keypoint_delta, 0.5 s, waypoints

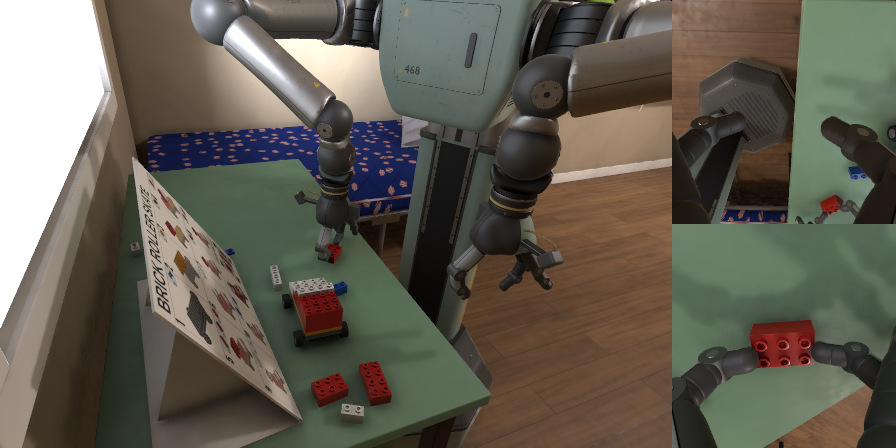R 16 514 756, 0 100 1, 37 -1 93, 38, tips 0 -28 126, 23 94 136, 0 28 129, -23 96 135. L 258 398 494, 0 100 0, -95 0 -32, 58, tips 0 39 136, 23 -100 131, 0 -37 137, -23 -102 129. Base. Camera 530, 3 50 86, 100 -5 0

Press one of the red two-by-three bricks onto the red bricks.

R499497500506500516495500487t500502502i500505496m500493499r500499501 L500500500496500498504500501t500499500i500497497m500499500r500500500 B500500500
